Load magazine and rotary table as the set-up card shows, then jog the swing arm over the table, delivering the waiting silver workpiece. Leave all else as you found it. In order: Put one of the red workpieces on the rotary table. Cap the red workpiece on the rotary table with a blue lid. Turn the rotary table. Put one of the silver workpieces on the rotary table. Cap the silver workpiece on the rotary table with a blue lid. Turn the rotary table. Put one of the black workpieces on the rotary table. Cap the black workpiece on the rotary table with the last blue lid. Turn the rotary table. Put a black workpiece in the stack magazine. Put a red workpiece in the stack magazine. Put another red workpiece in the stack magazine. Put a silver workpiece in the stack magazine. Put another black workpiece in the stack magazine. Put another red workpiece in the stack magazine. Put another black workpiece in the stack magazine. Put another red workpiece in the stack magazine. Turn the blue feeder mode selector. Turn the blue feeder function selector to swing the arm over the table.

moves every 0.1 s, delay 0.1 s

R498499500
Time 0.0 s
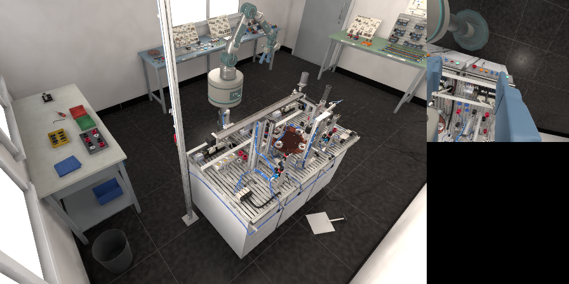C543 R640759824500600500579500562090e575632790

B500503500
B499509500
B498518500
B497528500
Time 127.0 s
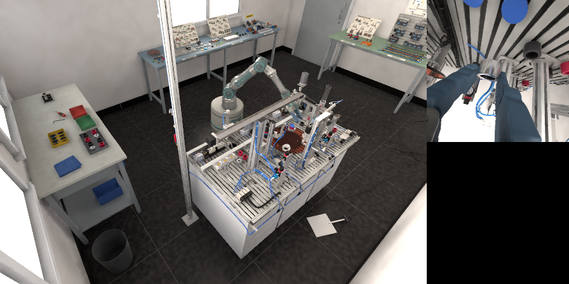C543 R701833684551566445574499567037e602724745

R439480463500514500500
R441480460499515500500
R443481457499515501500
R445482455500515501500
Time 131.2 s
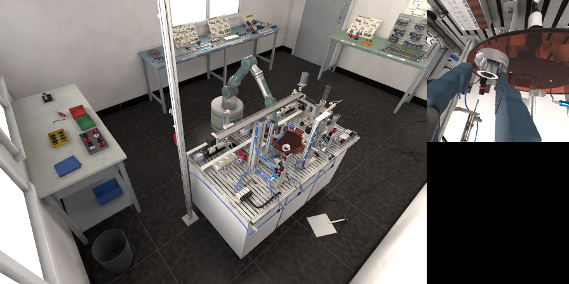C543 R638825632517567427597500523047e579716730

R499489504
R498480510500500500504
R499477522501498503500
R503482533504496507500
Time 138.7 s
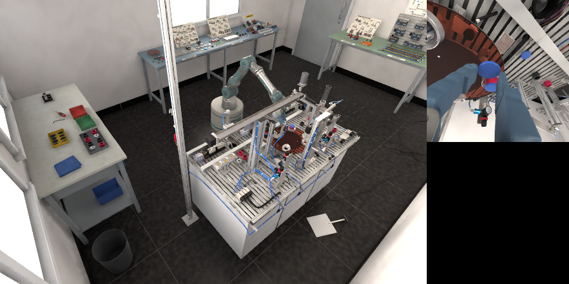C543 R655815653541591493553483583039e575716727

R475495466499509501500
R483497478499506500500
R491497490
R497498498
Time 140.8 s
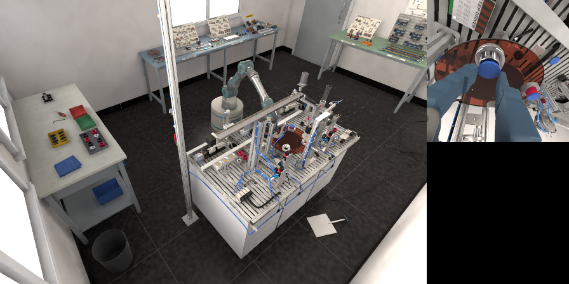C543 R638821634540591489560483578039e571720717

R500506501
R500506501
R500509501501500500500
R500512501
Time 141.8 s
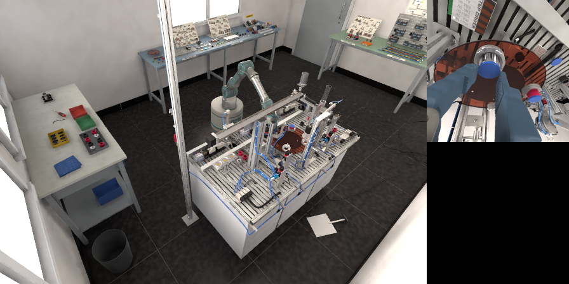C543 R638822634540591489560483578039e571720717

hold
R500498502
hold
hold
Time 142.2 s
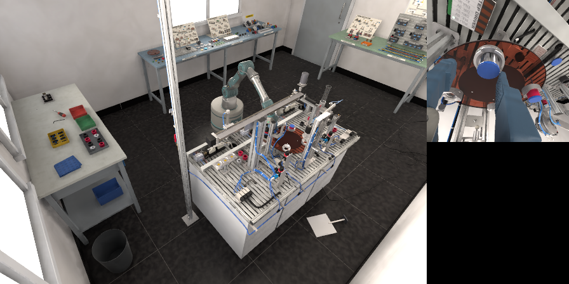C543 R638822634540591489560483578073e571720717

R500498502
R502496504500501499500
R505496507499503499500
R507500506499507498500
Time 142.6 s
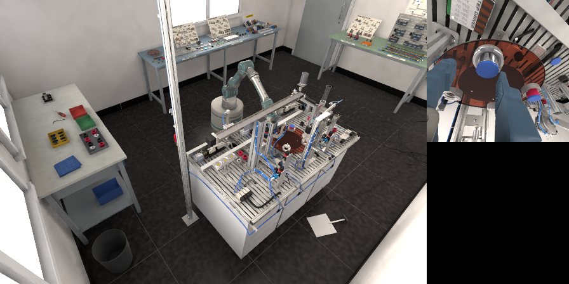C543 R639821636540591488562483577073e571719719

R507505503499512497500
R505507501499513497500
R505506502499511498500
R503507502499507499500
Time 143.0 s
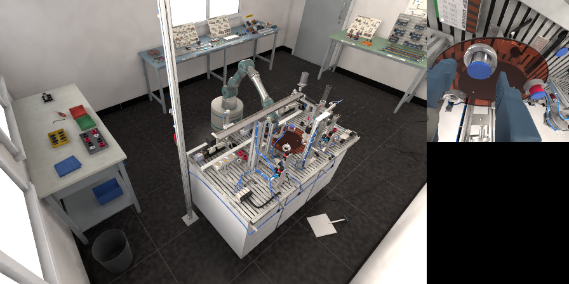C543 R642824636541589480572481566073e572719721

R500509501
R499510500
R500509501
R502506504
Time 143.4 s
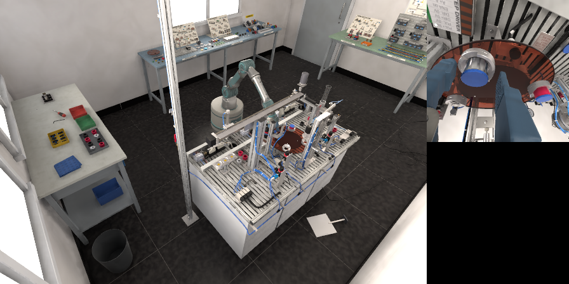C543 R642828636540589478575481563073e574720720

R504503507500501499500
R507501512500503499500
R512500517500505500500
R518500523501507500500
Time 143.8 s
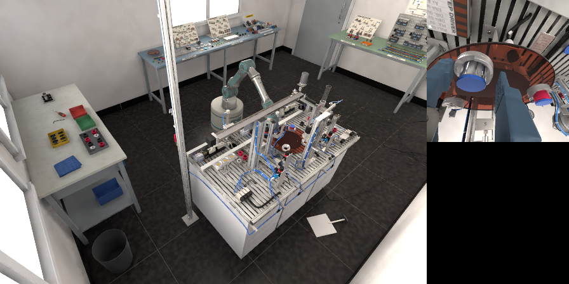C543 R644829639540588476577482561076e575719722

R524500524500508499500
R528499523499508499500
R532499520498508498505
R535499515497507497500
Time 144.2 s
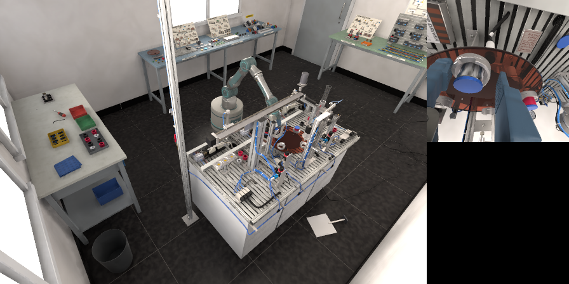C543 R652830649536589470585482550078e579718728

R535499512496507497500
R536498509495507496500
R537498506495506497500
R537498502495506497500
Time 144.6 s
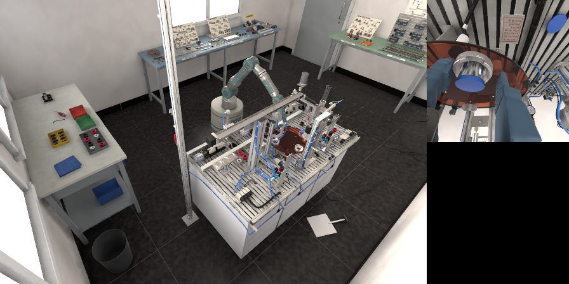C543 R666829653534586461590483540076e587720731

R536498498494507497500
R534498494494507497500
R532497492495507497500
R528497491496506497500
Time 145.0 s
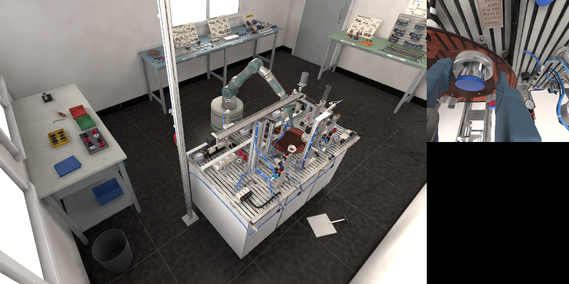C543 R680829652530582452594484530075e597725730

R522498491496504498500
R515498493497502499500
R510498494497501498500
hold
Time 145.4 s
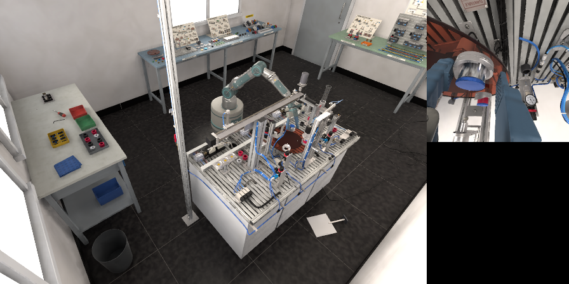C543 R688829649527580446596484524075e602729729

R502497499
R498494503500500499500
R495490509
R495484519
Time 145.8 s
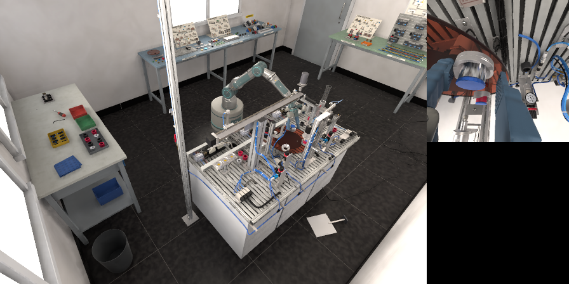C543 R688829649528579446596483524075e600728730

R495480527
R495480531501500501500
R494482529
R495487522
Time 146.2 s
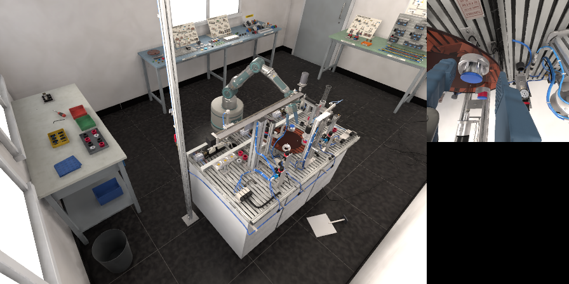C543 R686821661528579446595483525073e595721738

R496491515
R498495508
hold
hold
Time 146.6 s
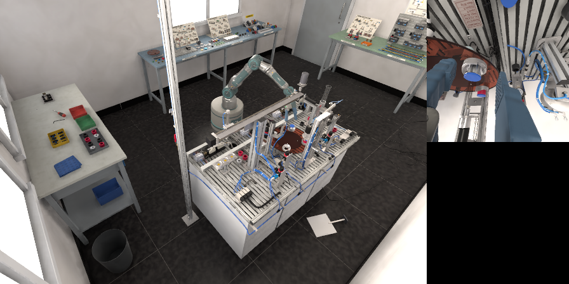C543 R685818666528579446595483525073e594720741

hold
R498498500
hold
R497498500
R497498500
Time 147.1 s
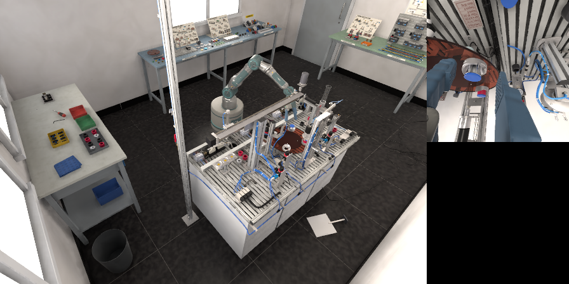C543 R685818666528580446595483525073e593719741

hold
hold
R486499495500500502478
R471500490501499504500
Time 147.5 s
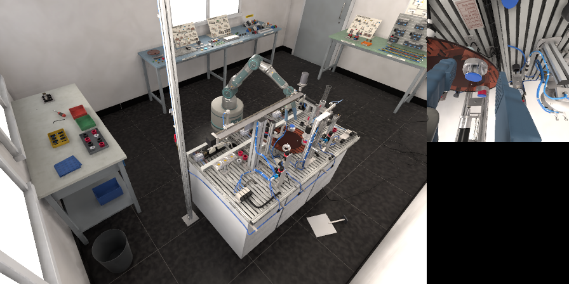C543 R683818665527580446596485525073e592719740

R457501485502499506500
R447503482503498508500
R439504480504498508500
R434505479505498508500
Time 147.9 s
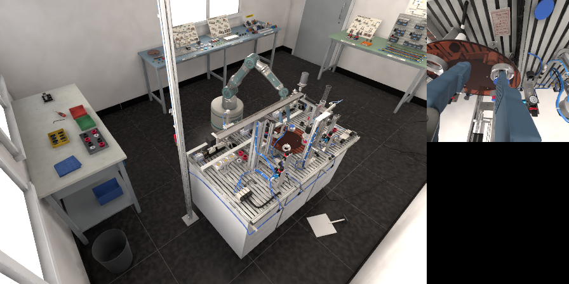C543 R661820657520584450596493527051e583715738

R433506480505497509500
R433506480505497508500
R434506480505496507500
R434507479506496506500
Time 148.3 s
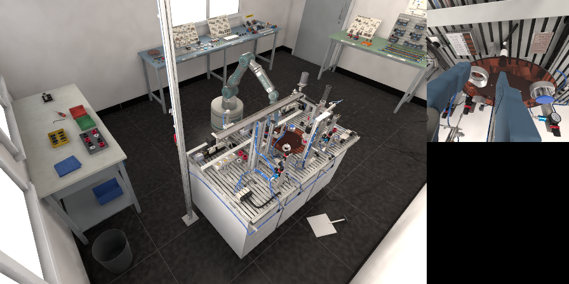C543 R632823648513589457595501532051e571712736

R436508477506495505500
R437509476505495505500
R438509474505494503500
R439510472504494502500
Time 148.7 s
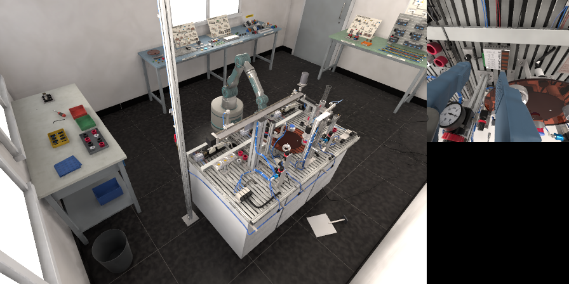C543 R605827637512593466592503540051e563712730

R441511468503494501500
R444512466503493500500
R446512463501492499500
R447513461500492499500
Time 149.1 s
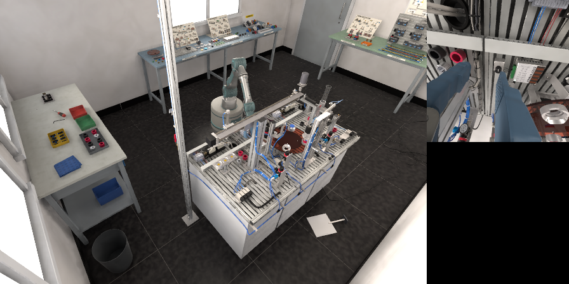C543 R580833621516595472587500550051e554717717

R449513459498493498500
R452513459497493498500
R457511463496494498500
R464509469495495498500
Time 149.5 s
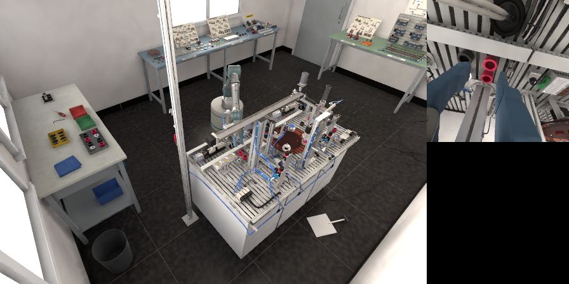C543 R559839603523593471581498559051e544726702

R474506478495496499500
R483503486
R492500493498499500500
hold
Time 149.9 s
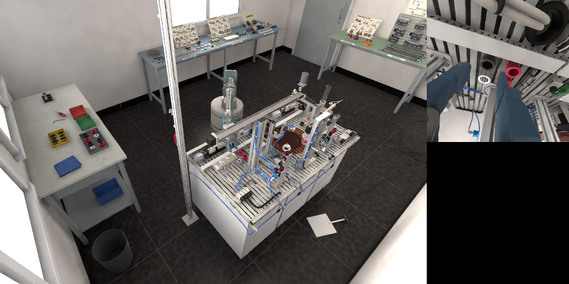C543 R550841596526591469578499562051e539731697

hold
hold
hold
hold
R502499502
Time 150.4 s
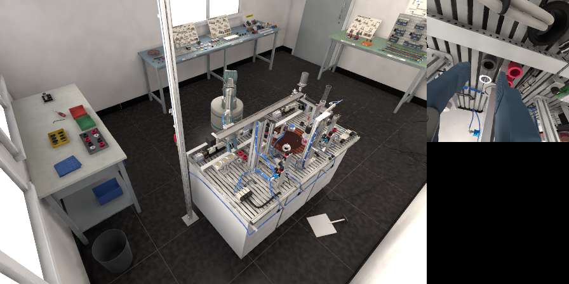C543 R550841596526591468578500562051e539731697

R503499503
hold
hold
R500500500
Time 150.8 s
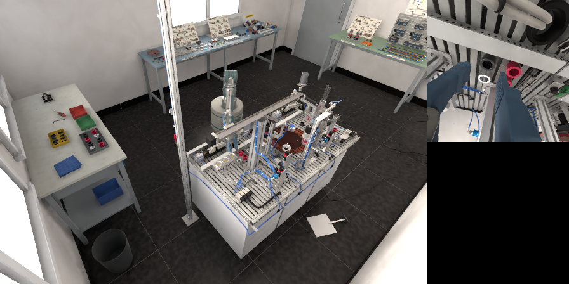C543 R551841596526591468578500562051e540731698

R502509497
R505518493
R506521491
R505519493
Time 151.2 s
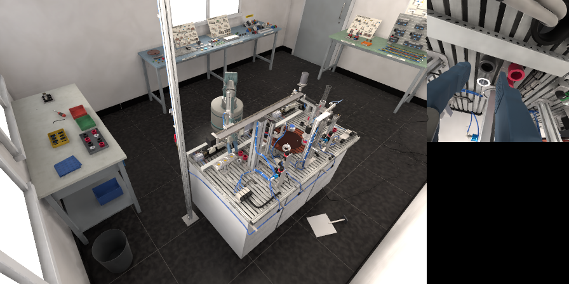C543 R553848593526591468578500562051e540735693

R504516495
R504512496
R503509497
R502506498
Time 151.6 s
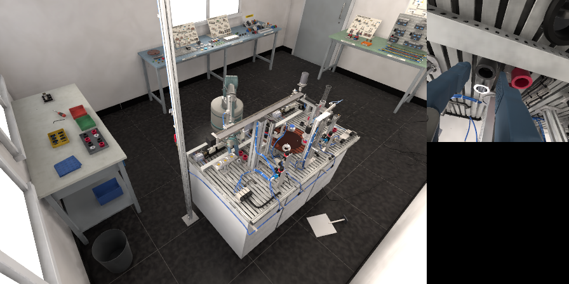C543 R554855591525591468578500562051e541739689

R501505498
R500504498
hold
R500499501
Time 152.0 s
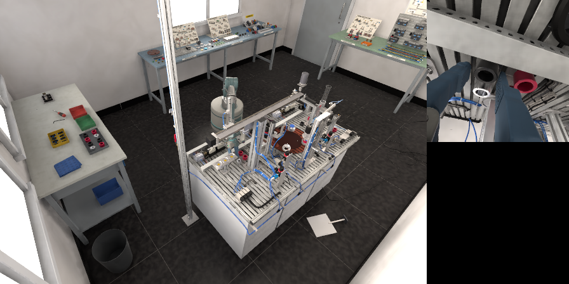C543 R554857589526591468578500562051e541741688

R500498501500500500480
hold
R500499501
hold
hold
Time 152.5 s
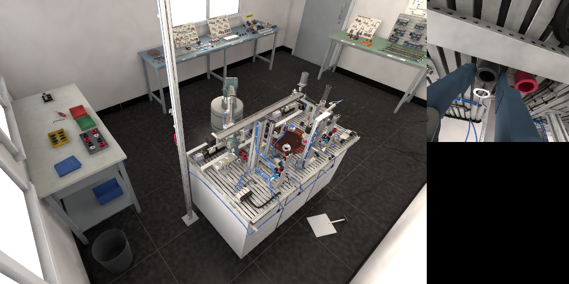C543 R554857589526591468578500562039e541741688

hold
R501499502500500500492
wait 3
R499488502
R498477504
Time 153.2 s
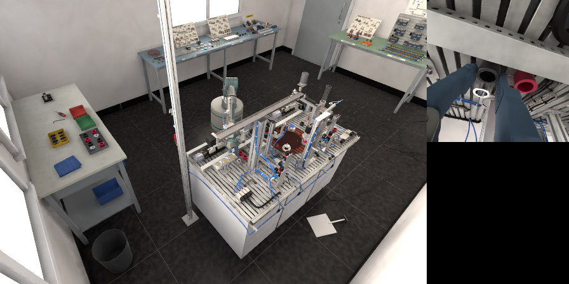C543 R555857590526591469578499562039e541741688

R497466511
R500462518
R520466529500497501500
R542475539501494501500
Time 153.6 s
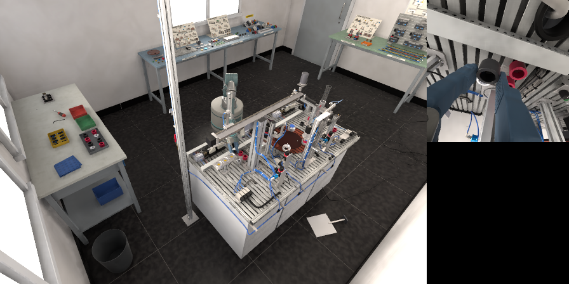C543 R555843595526591468578500562039e543730698

R553480545501493500500
R552481549501493500500
R550481552501493500500
R549481553501493499500
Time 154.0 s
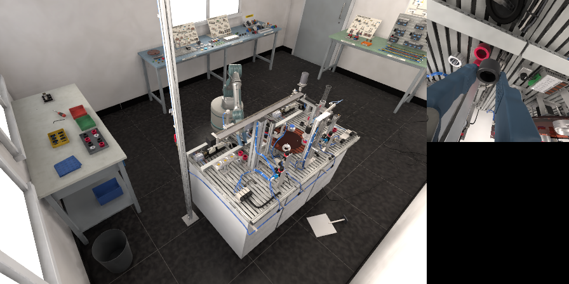C543 R576834615527592471572501570039e551718714

R549481551501492499500
R551481549501492499500
R556481544500493500500
R560482538500493500500
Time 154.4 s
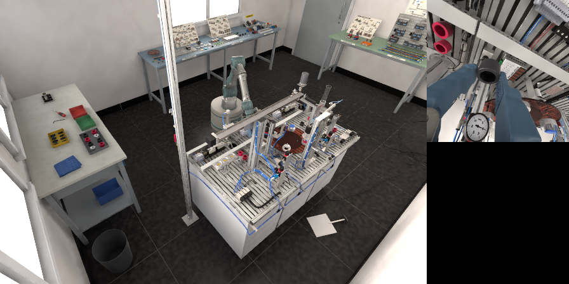C543 R598826636530592474564501577039e557711730

R565482527501493499500
R567483516501493498500
R563485507500494499500
R555487502500496499500
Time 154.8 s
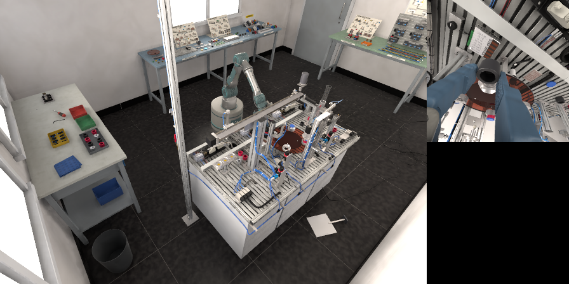C543 R626819646533592477556501583039e565712732

R541491500500497499500
R527494500
R513496500500499498500
R504497500500499499500
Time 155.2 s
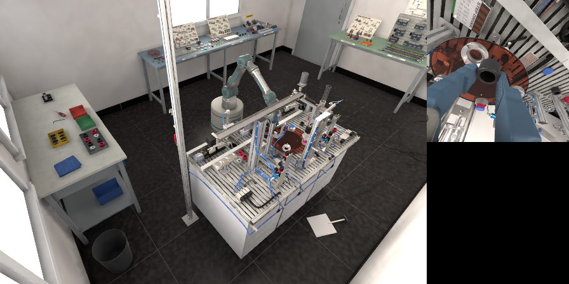C543 R642816646534592478553500585039e570714730

hold
hold
hold
hold
R498499500
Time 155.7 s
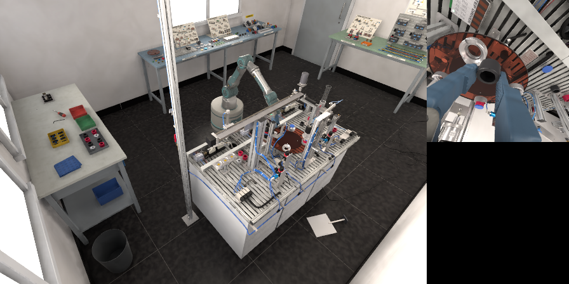C543 R642816646534591479553500585039e571714730

hold
hold
hold
R495504490
R490509479
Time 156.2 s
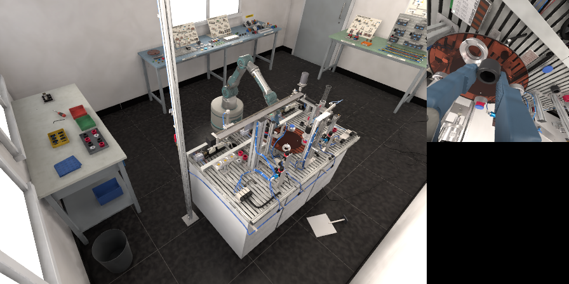C543 R642816645534591479553500585039e571714728

R489512474500500499500
R490512478
R494512488
R497512496
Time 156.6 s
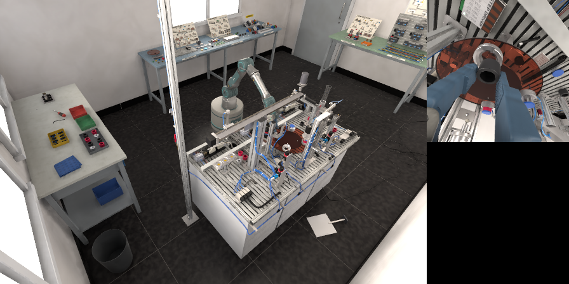C543 R637822635535591479553499585039e572718721

R499510500
R500507501
hold
hold
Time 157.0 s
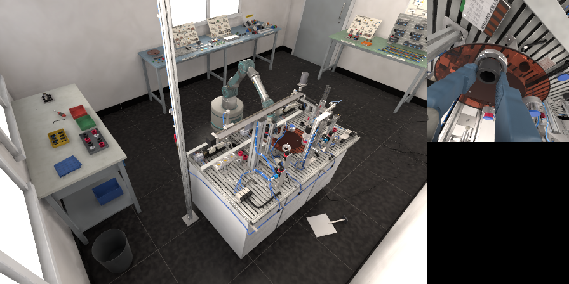C543 R637827634535591479553500585039e572719720

hold
hold
R500499501501500500509
hold
R500499501
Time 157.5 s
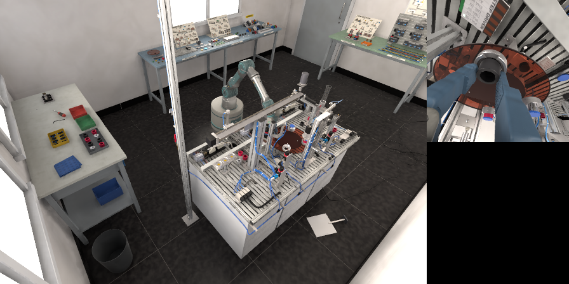C543 R637827635535591479553499585039e573719719

R500498501499500500510
R500498501499500500505
R499497502
R498489505
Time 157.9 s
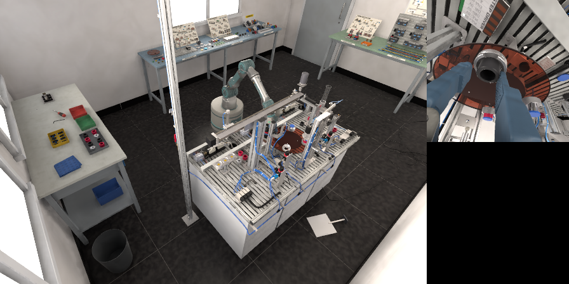C543 R637826635535591479553500585045e572719720

R496480511500500500507
R495477525501497500500
R496480540502493500500
R508490552503488501500
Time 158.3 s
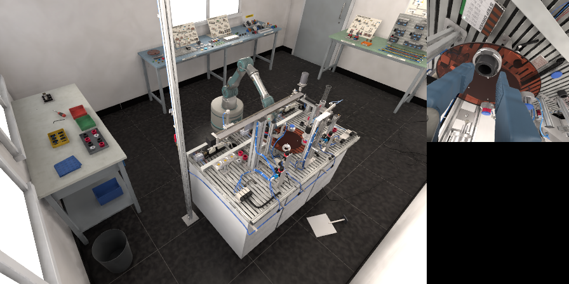C543 R636819642536591481550499587051e568714729

R521501560504484501500
R531510561505481501500
R536515559505480500500
R541521553505479500500
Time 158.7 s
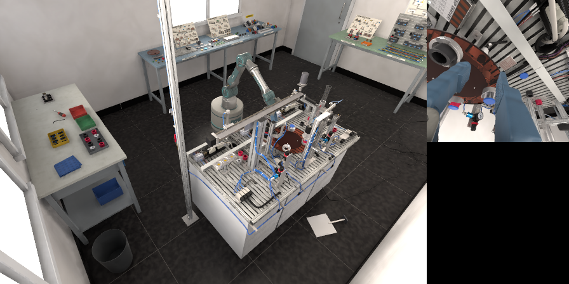C543 R648821670538593496524494597051e571712735

R545525546505480500500
R549529537505481500500
R549532530505481499500
R545531523504484498500
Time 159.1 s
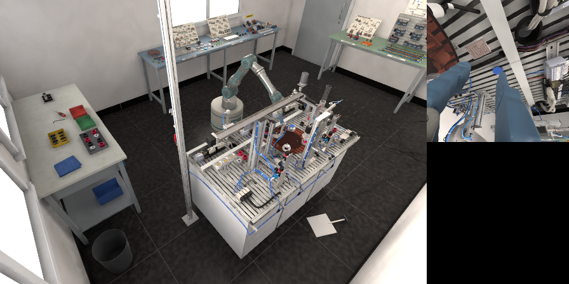C543 R665832685536593511499489599051e586719730

R538527517504487498500
R527519513503490499500
R518513508502494499500
R509506504501497499500
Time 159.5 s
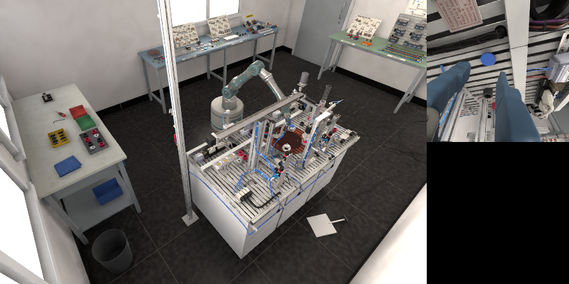C543 R680843692533592522481484597051e597728726

hold
hold
hold
hold
